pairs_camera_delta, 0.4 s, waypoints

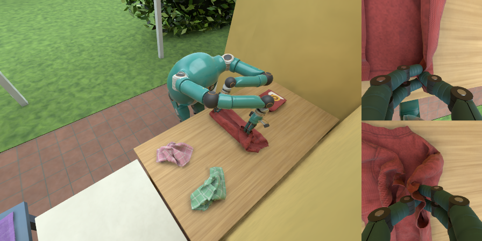R 427 69 1077, -17 73 66, -79 30 -54, 0, tips 0 -7 145, 12 3 147, -12 3 146. L 262 -75 1256, -27 75 60, -76 21 -61, 0, tips 0 5 145, 12 -7 147, -12 -5 146. Base. Camera 1763, 2 -65 -76

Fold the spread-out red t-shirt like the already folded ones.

R: position x=+25 y=+3 z=+32 rotation rx=-1.8 ry=-4.8 rz=-0.7 thumb thumb_x=+0 thumb_y=+30 thumb_z=-20 index index_x=+0 index_y=-25 index_z=-15 middle middle_x=+0 middle_y=-24 middle_z=-14 | L: position x=+14 y=-1 z=+14 rotation rx=-2.3 ry=-2.8 rz=+2.3 grip=+1 thumb thumb_x=+0 thumb_y=-30 thumb_z=-21 index index_x=+0 index_y=+26 index_z=-14 middle middle_x=+0 middle_y=+22 middle_z=-12
